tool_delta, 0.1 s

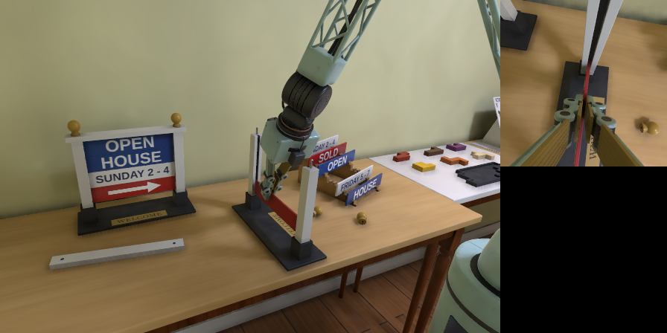R 73 454 870, -18 92 35, 89 0 45, 4. Base. Camera 566, 2 40 92, 100 -4 0

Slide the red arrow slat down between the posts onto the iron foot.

R499500502499499500510 B500500500
